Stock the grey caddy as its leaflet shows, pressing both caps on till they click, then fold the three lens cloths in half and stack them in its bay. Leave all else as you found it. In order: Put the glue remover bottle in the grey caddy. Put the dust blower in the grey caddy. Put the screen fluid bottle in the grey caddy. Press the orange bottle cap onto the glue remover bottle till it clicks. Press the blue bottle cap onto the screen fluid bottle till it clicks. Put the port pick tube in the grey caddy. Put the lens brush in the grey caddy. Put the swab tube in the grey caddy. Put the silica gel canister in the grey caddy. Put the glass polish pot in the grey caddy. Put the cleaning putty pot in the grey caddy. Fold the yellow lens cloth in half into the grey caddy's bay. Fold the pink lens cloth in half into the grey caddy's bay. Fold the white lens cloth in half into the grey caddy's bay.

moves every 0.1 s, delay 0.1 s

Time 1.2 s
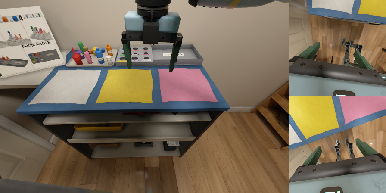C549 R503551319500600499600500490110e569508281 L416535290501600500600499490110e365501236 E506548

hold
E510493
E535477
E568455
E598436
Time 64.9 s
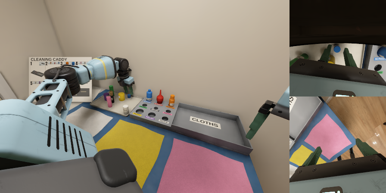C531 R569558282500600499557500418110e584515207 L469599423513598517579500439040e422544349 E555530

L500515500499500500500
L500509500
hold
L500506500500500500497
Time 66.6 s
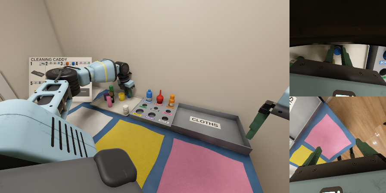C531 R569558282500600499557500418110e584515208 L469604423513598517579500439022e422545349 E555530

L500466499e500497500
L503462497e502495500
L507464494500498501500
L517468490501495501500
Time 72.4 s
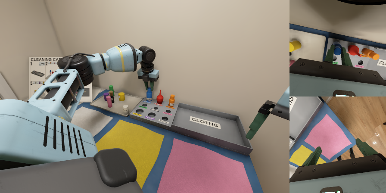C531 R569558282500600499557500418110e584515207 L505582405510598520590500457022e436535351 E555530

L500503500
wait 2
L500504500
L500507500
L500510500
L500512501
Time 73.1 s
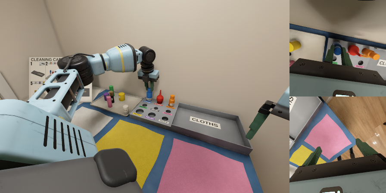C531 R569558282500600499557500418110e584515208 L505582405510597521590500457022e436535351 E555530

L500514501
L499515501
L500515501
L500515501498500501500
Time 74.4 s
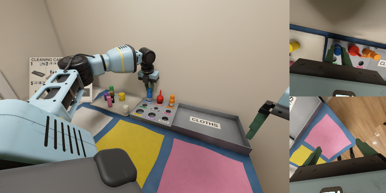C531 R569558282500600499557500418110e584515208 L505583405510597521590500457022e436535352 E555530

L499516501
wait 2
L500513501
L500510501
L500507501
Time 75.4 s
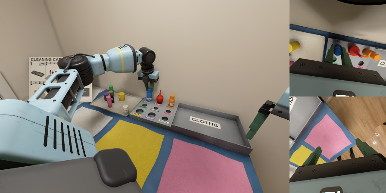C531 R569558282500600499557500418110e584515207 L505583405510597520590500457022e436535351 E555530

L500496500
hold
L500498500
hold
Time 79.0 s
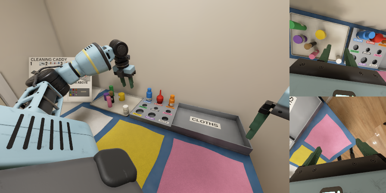C531 R569558282500600499557500418110e584515207 L471575399510598519590499457042e410547344 E555530

L460500494
L460500494e482521487
L461502494
L469511496
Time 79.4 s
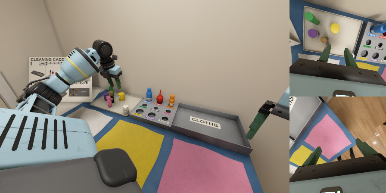C531 R569558282500600499557500418110e584515207 L456575397510598519590499457042e401558338 E555530

L480520498
L490520499
L497514499
L501507500
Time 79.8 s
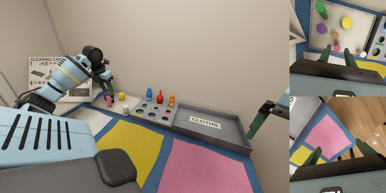C531 R569558282500600499557500418110e584515207 L443580395510598519590499457042e396565333 E555530

L501503500
hold
hold
hold
L500503500
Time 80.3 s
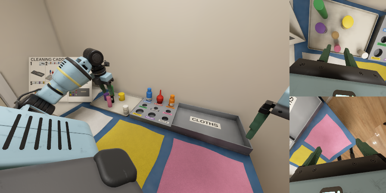C531 R569558282500600499557500418110e584515207 L443583395509598519590500457042e396566333 E555530

L500508500
L501514500
L501519499
L500521500
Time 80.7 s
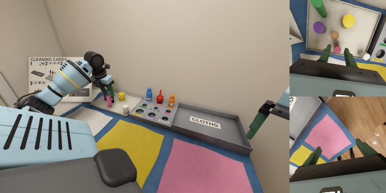C531 R569558282500600499557500418110e584515207 L444588395509598519590500457042e395567332 E555530

L500521500
L500516500
L500509500
L500504500
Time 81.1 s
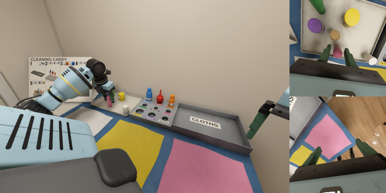C531 R569558282500600499557500418110e584515207 L443596395509598519590500457042e394570330 E555530

hold
hold
hold
L500500500500500500496
hold
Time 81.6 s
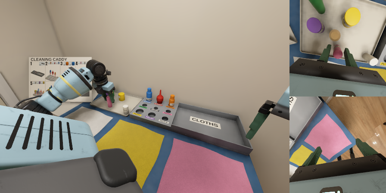C531 R569558282500600499557500418110e584515207 L443596395509598519590500457041e394571330 E555530

L500500500500500500496
hold
L500500500500500500496
hold
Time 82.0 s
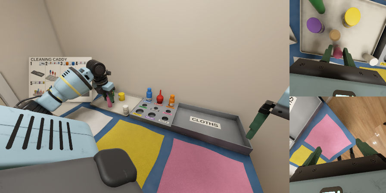C531 R569558282500600499557500418110e584515207 L443596395509598519590500457030e394571329 E555530

L500500500500500500496
hold
L500500500500500500496
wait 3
L500500500500500500496
hold
hold
L500494500
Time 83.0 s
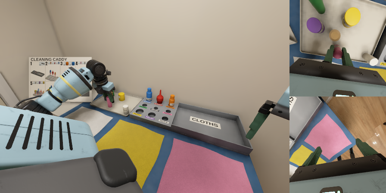C531 R569558282500600499557500418110e584515207 L443596395509598519590500457025e394571329 E555530

L500486500
L500476500
L502469499
L510467498
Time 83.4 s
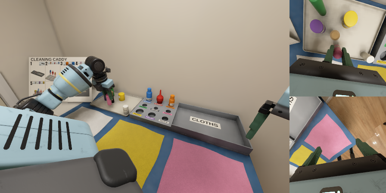C531 R569558282500600499557500418110e584515207 L443590395509598519590500457025e395569331 E555530

L519473496
L529484493
L535496491
L538501490
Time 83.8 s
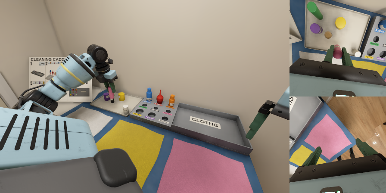C531 R569558282500600499557500418110e584515207 L451579393509598519590500457025e399562336 E555530

L539502491
L539502491
L539501491
L539501490
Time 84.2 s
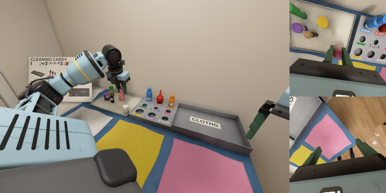C531 R569558282500600499557499418110e584515207 L468579389509598519590500457025e404555340 E555530

L538502490
L538502491
L539501491
L539501491e528480510
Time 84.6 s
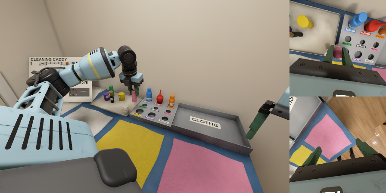C531 R569558282500600499557499418110e584515207 L486580385509598519590500457025e413545345 E555530

L539501491
L539502491
L539501491500500500500
L538501491
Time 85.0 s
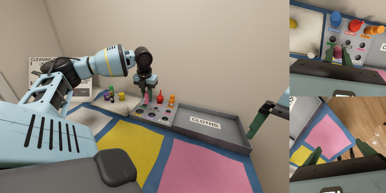C531 R569558282500600499557499418110e584515207 L503581381509598520590500457025e425536349 E555530

L539501490
L539501491
L537502491
L531508492
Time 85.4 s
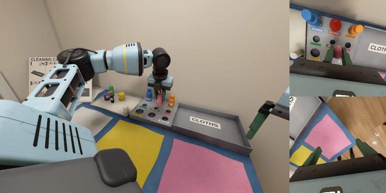C531 R569558282500600499557499418110e584515207 L520581377509598520590501457025e441529350 E555530

L523515494
L512517498e511506502
L504513500e503507502
L500507500
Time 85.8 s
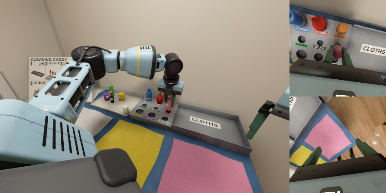C531 R569558282500600499557500418110e584515207 L530586375509598520590501457025e450528350 E555530

hold
hold
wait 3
L500501501
hold
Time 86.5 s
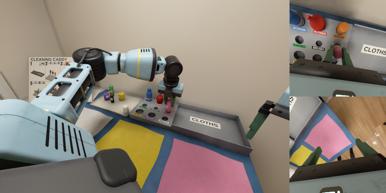C531 R569558282500600499557500418110e584515207 L531588375509598520590500457025e450529350 E555530

L501502500
L501502500
L500502500
L500502500
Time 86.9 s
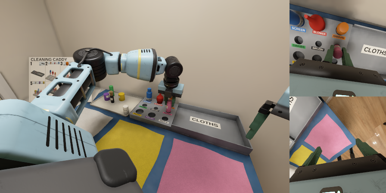C531 R569558282500600499557500418110e584515207 L531589375509598520590501457025e451529351 E555530

L500502500
L500503500
L500504500
L500504500
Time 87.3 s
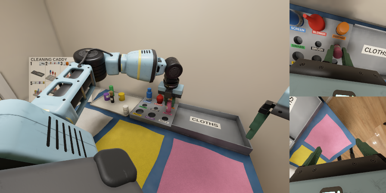C531 R569558282500600499557500418110e584515207 L531590375509598520590501457025e451530351 E555530

L500504500
L500505500
L500505500
L500504500
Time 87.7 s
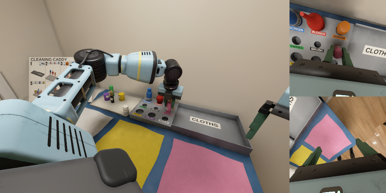C531 R569558282500600499557500418110e584515207 L531592375509598520590501457025e451530351 E555530

L500503500
L500503500
hold
L500502500
